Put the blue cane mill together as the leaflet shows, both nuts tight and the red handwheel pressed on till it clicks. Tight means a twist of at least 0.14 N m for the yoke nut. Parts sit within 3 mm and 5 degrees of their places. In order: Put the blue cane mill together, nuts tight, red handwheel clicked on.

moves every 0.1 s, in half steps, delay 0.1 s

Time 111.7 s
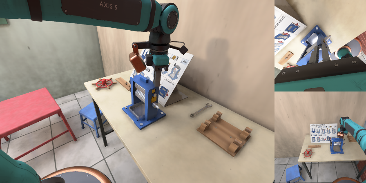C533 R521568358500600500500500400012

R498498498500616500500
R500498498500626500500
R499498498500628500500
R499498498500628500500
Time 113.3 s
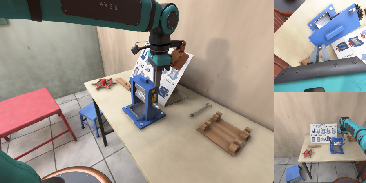C533 R521568358500600500509500600012

R500498498500626500500
R499498498498626501500
R499498498499628498500
R499498498499622498500
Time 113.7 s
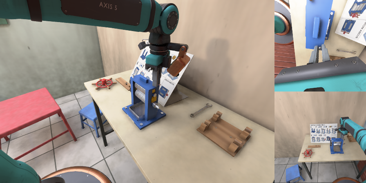C533 R521568358500600500578500563012

R500498497500604500500
R499498497500578500500
R498498499500544500500
R498498500500518500500
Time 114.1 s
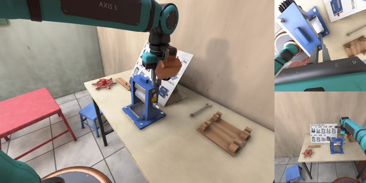C533 R521568358500600500599500516014

hold
hold
R500498500500502500510
hold
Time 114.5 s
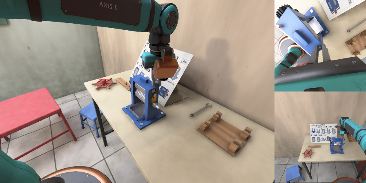C533 R521568358500600500599500514019

hold
hold
R496494497
R498482500
R498468500500494500500
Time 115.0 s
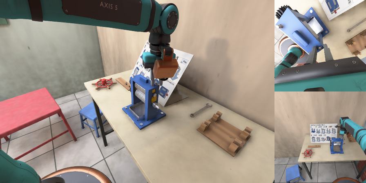C533 R521568358500600500599500513024

R498454502500482500500
R495452505500460500500
R492462513500432500500
R489478520500410500500
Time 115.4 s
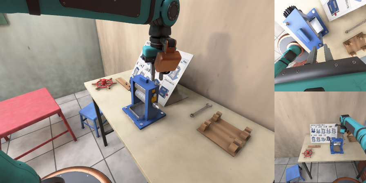C533 R521560359500600500596500529024

R487492529500398500500
R482500540500394500500
R476508555500392500500
R470516572500392500500
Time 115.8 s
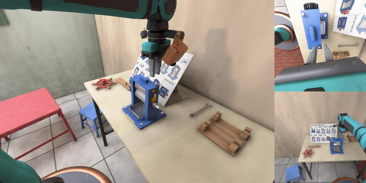C533 R518559366500600499553500585024

R465524588501392502500
R461532600503394501500
R456538606502394502500
R453544606502394500500
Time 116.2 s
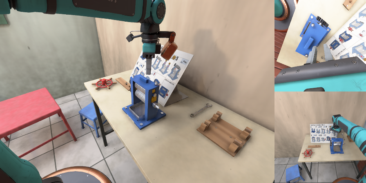C533 R512565384500600499488501599024

R451548603502392500500
R449556602502392501500
R448562601502392501500
R444568600502394501500
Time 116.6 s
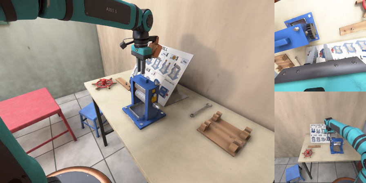C533 R504574400500600499434501575024

R442574598501394501500
R441576598503394501500
R441580598503394501500
R443578594502394501500
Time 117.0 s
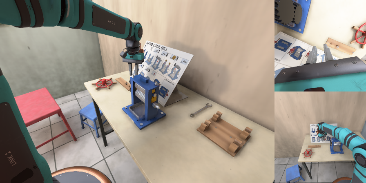C533 R492589421500600500400500510024

R444576592500398502500
R450568583502410502500
R462550563502432500500
R476530538502456501500
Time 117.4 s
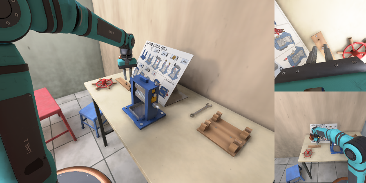C533 R484601435500600499409500458024

R489512517502478501500
hold
hold
hold
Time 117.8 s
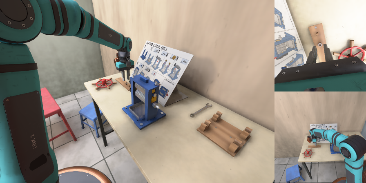C533 R482604438500600500416500445024

R501510498500500500500
R500522500500498500500
R500532500
R500528500
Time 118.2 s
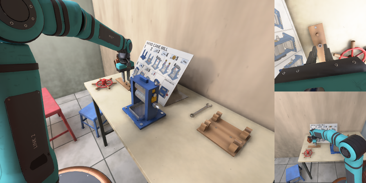C533 R482607439500600500417500444024

R501520498
R499510497
R499504497
hold
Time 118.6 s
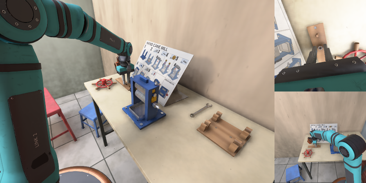C533 R482610439500600500417500444024

hold
R501498498501500498476
hold
hold
